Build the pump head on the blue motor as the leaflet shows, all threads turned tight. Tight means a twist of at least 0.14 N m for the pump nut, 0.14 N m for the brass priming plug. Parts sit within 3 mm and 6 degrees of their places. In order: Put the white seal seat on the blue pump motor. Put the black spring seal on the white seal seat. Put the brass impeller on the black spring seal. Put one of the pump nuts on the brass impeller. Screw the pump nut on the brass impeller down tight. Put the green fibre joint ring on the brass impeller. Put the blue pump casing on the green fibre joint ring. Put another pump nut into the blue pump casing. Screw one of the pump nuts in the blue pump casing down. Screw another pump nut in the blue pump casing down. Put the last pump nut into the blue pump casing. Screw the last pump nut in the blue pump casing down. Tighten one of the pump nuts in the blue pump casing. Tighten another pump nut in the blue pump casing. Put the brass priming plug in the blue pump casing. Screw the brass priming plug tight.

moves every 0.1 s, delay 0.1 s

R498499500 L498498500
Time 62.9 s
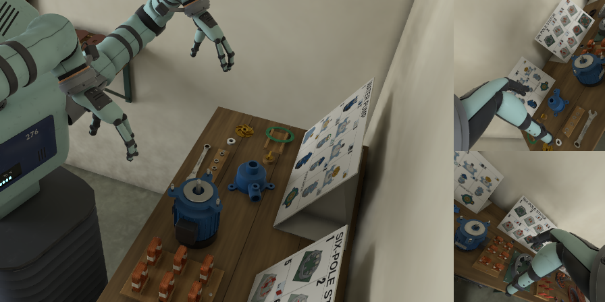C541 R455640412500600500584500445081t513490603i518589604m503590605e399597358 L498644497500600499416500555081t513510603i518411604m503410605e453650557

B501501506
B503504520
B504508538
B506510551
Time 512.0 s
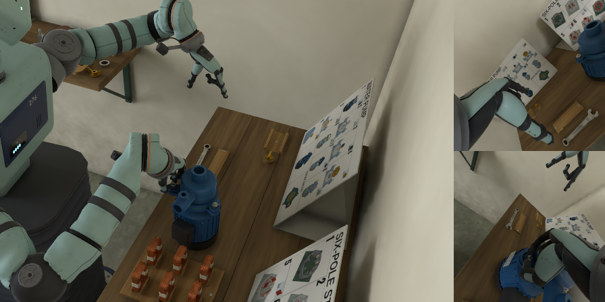C541 R481692435501600498557501582007t512526590i515554592m506537552e431673358 L498665495500600499407500536060t513511603i512411604m505464562e458659565

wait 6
Rm499500500
hold
hold
hold
hold
hold
Rm501500500
hold
hold
hold
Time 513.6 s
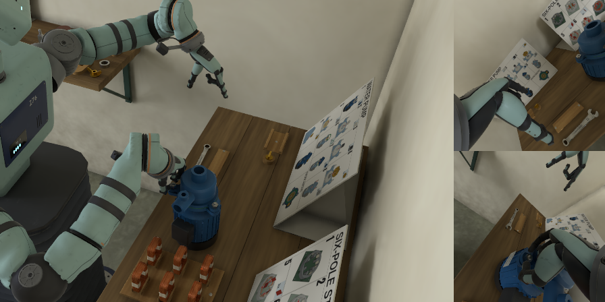C541 R481692435501600497557501582011t512523590i515556592m505537552e431673358 L498665495500600499407500536060t513511603i512411604m505464562e458659565

R499498499
hold
hold
hold
hold
hold
hold
Rm500500501
hold
hold
Rm500501501
hold
Rm500501500
hold
hold
hold
hold
hold
hold
Rm500500501
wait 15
R501499498502492501500m500499500
R502499497502480502500
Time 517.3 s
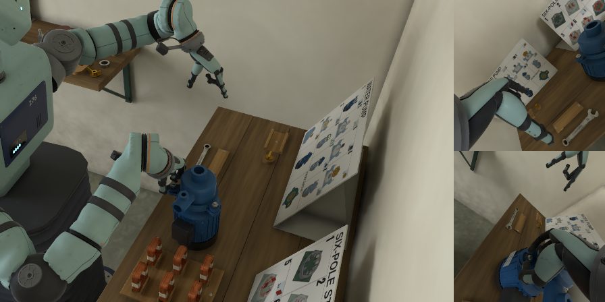C541 R481692435501600498556501583011t512523590i515556592m505537552e430674358 L498665495500600499407500536060t513511603i512411604m505464562e458659565

R502499498501473501500
R500499499501472500500
R499498500500472500500m500501500
R498498501500471500500m500500502
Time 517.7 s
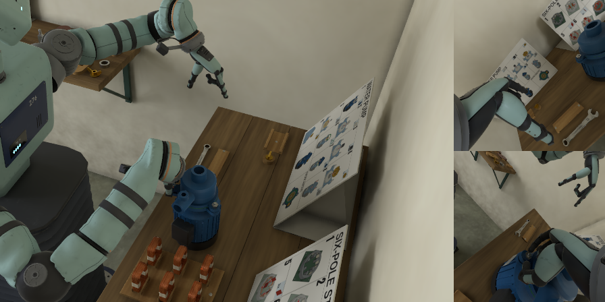C541 R482692434500600500519500598011t512523590i515556592m505536552e433675362 L498665495499600500407500536060t513511603i512411604m505464562e458659565

R498498501500472500500t501500500i499500500m500499505
R498498500500472500500t502500500m500499507e512497519
R499499499499472500500m500500507
R499499499499474500500t502500500
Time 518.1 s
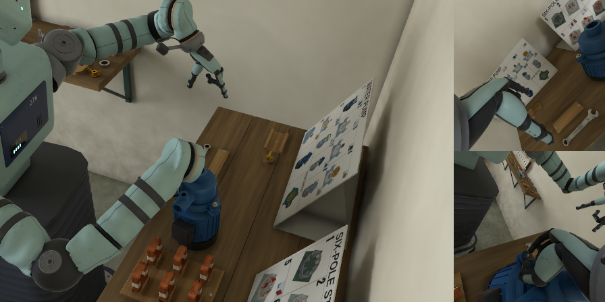C541 R481692434500600500475500597010t513523590i514556592m505536557e438673370 L498665495500600500407500536060t513511603i512411604m505464562e458658566

R499498499500484500500m500501503
R498498500m500501502
hold
Rm500500501
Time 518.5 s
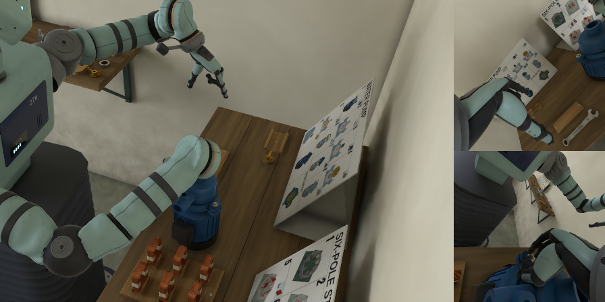C541 R481692434500600500457500590011t515523591i514556592m505537561e439671372 L498665495500600499407500536060t513511603i512411604m505464562e458658566

Rt500502500i500498500
Rt500505500i501495500
hold
Ri501495500
Ri500500499
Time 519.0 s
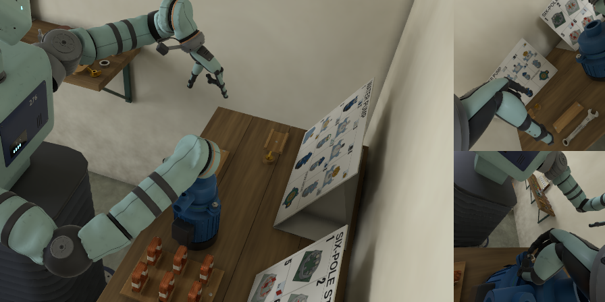C541 R481692434500600500457500590005t515527591i515553592m505537562e439671372 L498665495500600499407500536060t513511603i512411604m505464562e458658566

hold
Rt500502500
Rt500503500
Ri500500501
Rt500503500
Rt500502498i500497499
Rt500505496i501493496m500500497
Rt500506496i501492496
R499499500500506500500
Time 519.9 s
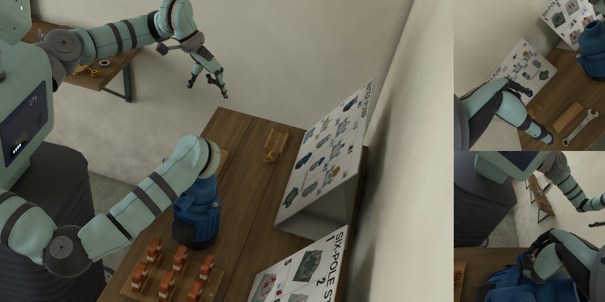C541 R481692434500600500457500590003t515530590i515553592m505537561e439671372 L498665495500600499407500536060t513511603i512411604m505464562e458659566

R499499500500514500500m500500497
R500498499500512500500t501509496i502491496
Rt502511495i502490495m500500497
Rt502512493i502488493m500500497
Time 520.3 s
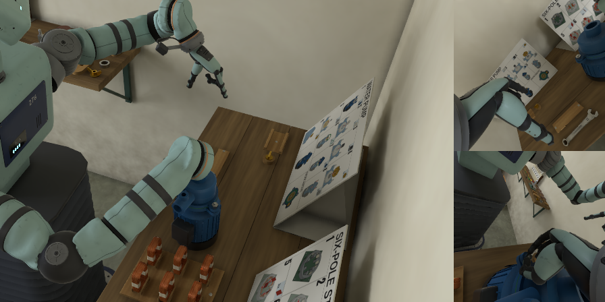C541 R481692434500600500470500595003t514530590i515553592m505537557e438672370 L497665495500600499407500536060t513511603i512411604m505464562e458659565

Rt502514492i502486492
Rt503515491i503485491m500500498
Rt503516490i503484490m500500498
Rm500501498
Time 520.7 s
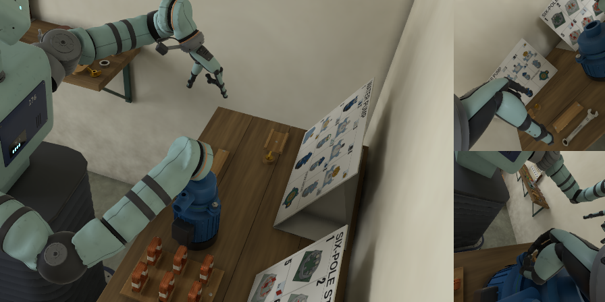C541 R481692434500600500470500595003t514530590i515553592m505537554e438672370 L498665495500600499407500536060t513511603i512411604m505464562e458659565

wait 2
R499499500
Rt502511494i500489493
Rt501503498i500497498
Rt500499500i500501500
Rt500498500i500502500
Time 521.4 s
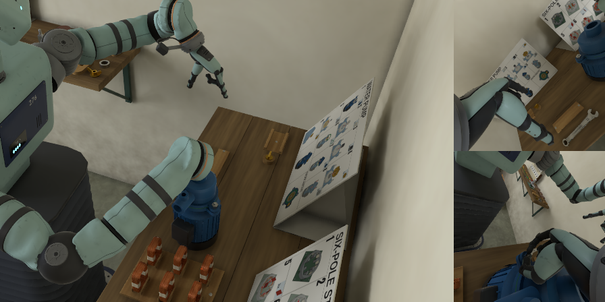C541 R481692434500600500470500595003t515530590i518552591m505538553e438672370 L498665495500600499407500536060t513511603i512411604m505464562e458659565

Rt500497500i500503500
Rt500497500i500503500
Rt500496500m500500501
Ri498501500m500499504
Rt500497500m500498506
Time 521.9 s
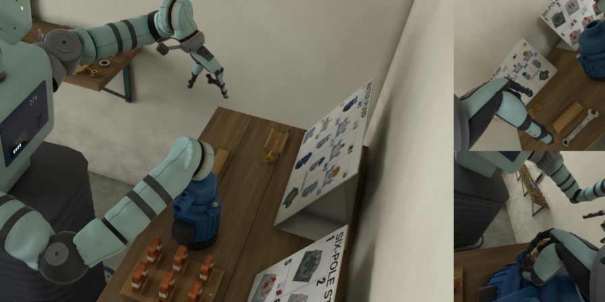C541 R481692434500600500470500595008t515526590i518555592m505538553e438672370 L498665495500600499407500536060t513511603i512411604m505464562e458658566

Rm500499506
Ri498500500m500500505
Rm500501504
hold
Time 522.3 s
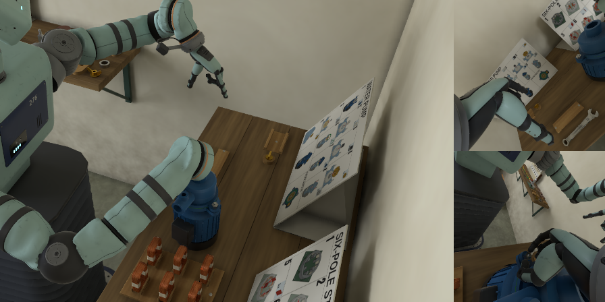C541 R481692434500600500470500595010t515524590i515556591m505536560e438672370 L498665495500600499407500536060t513511603i512411604m505464562e458658566

hold
hold
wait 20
R498498499500508500500
R498498500500516500500
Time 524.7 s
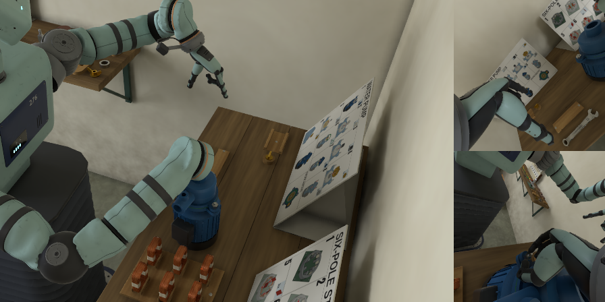C541 R481692434500600500475500597010t515524590i514556591m505537562e437673369 L498665495500600499407500536060t513511603i512411604m505464562e458658566

R497498500500518500500
R497499499500516500500
R498498499501510500500
hold
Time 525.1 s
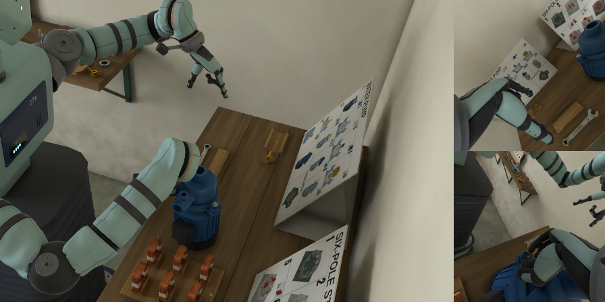C541 R481692434500600500497500600010t515524590i514556591m505537562e435674365 L498665495500600499407500536060t513511603i512411604m505464562e458659566

R499499500
hold
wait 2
Rt500504500i501496500
Rt500505500i501495500
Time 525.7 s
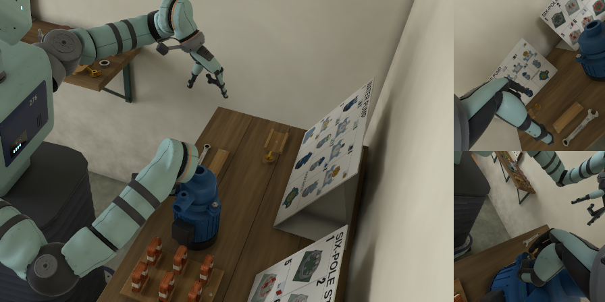C541 R481692434500600500498500600009t515524590i515555591m505537562e435674365 L498665495500600499407500536060t513511603i512411604m505464562e458659566

hold
Ri500495500
Ri499500500
Rt500501500i500501500
Rt500501499i501495498
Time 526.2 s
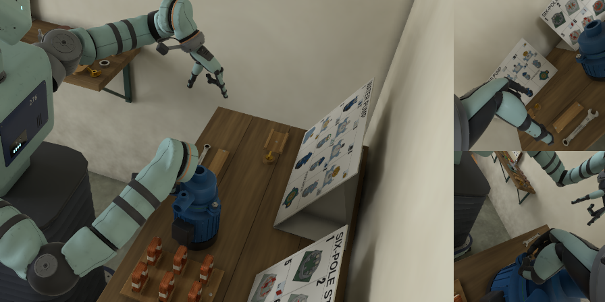C541 R481692434500600500498500600003t515529590i515552592m505537562e435674365 L498665495500600499407500536060t513511603i512411604m505464562e458659566

Rt501507495i502489494m500500497
Rt501512492i503484490
Rt502513492
R498499498500503500500t502515491i504483490m500500497
R498499498500510500500i503483490
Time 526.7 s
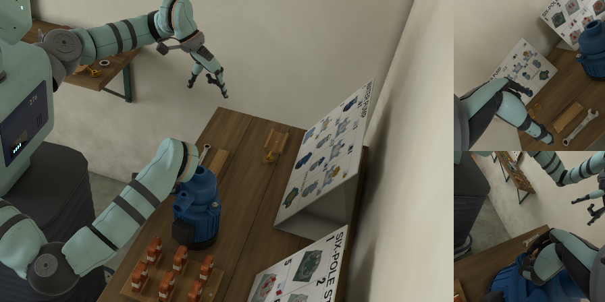C541 R481692435500600500499500600003t515528590i516550592m505537559e434674365 L498665495499600499407500536060t513511603i512411604m505464562e458659566

R499499498499516500500t501515492m500500497
R499499498500519500500m500500497
R500499498500519499500e494504493
R500499498500519499500
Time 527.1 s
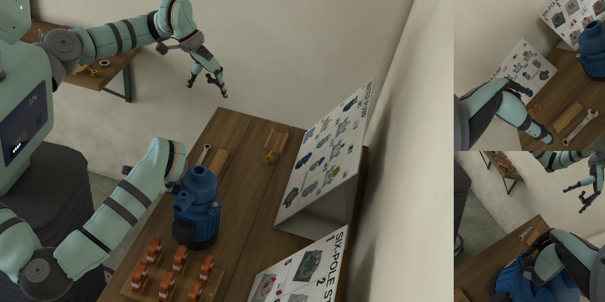C541 R481692435500600500525500597002t513529590i516550592m506537555e432674361 L498665495500600499407500536060t513511603i512411604m505464562e458659565

R500499498500519500500t503515491m500500498
R500499497500519500500
R501499497501516500500
R501499497501509500500
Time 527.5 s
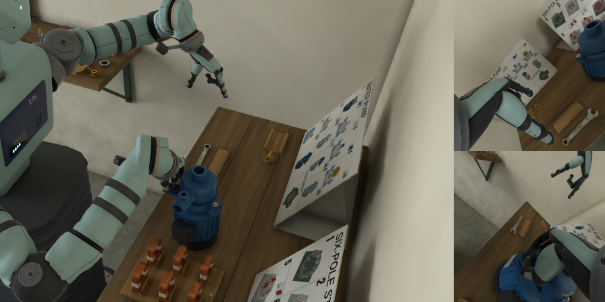C541 R481692435500600500550500587002t512529590i516550592m506537553e430673358 L498665495500600499407500536060t513511603i512411604m505464562e458659565

hold
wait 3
Rt506515491m500501499
R499499499500500500500
hold
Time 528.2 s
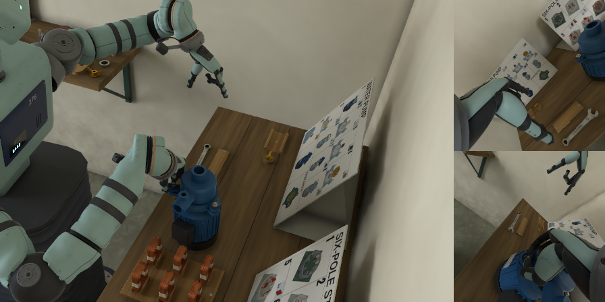C541 R481692435500600500551500586003t512529590i516550592m505538553e430673358 L498665495500600499407500536060t513511603i512411604m505464562e458659565

hold
hold
R498498499500500500500
hold
hold
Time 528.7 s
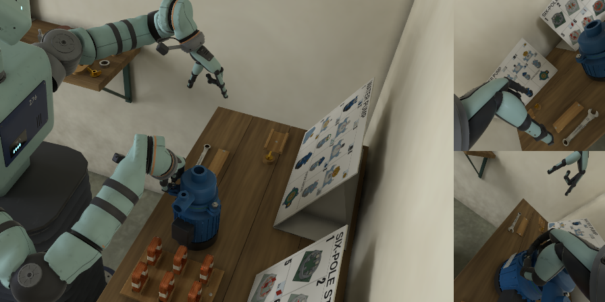C541 R481692435500600500551500586003t512529590i516550592m505538553e430673358 L498665495499600499407500536060t513511603i512411604m505464562e458659565

hold
R498498499500500500500
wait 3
Rt505513493i502487492
Rt502505498i500495498
Rt500499500i500501500
hold
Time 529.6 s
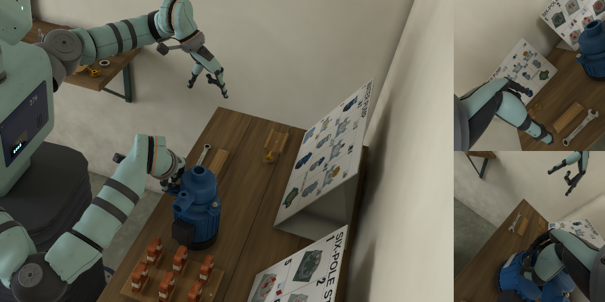C541 R481692435499600500551501586003t513529590i515550592m505538553e430673358 L498665495500600499407500536060t513511603i512411604m505464562e458658566

Rt500497500i500502500
Rt500496500i500503500
Rt499495501i499506500m500500501
R499499500t501497500i499504499m500499504
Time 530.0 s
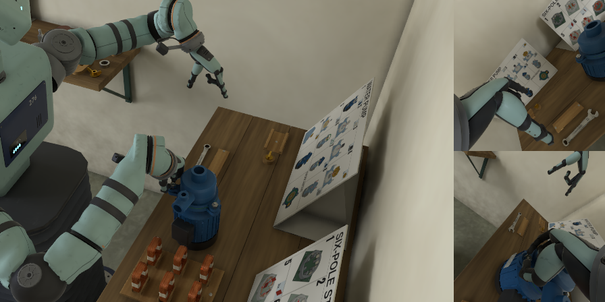C541 R480692435499600500551500586008t512525590i515553592m505538553e430673358 L498665495500600499407500536060t513511603i512411604m505464562e458659565

Rm500499506
Rt502499500m500499508
Rm500500506
Rm500500504
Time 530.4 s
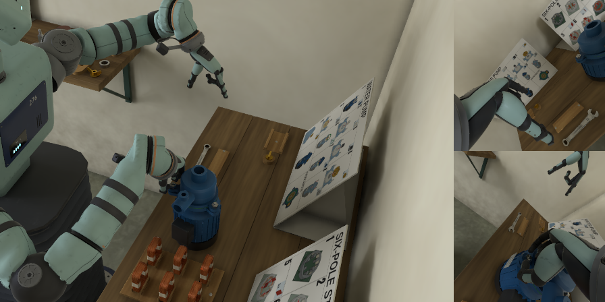C541 R480692435499600500551500586011t514523590i515556591m505537561e430673358 L498665495500600499407500536060t513511603i512411604m505464562e458659565

hold
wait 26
R500499498500490499500
R501500497500479499500
R501500498500474500500
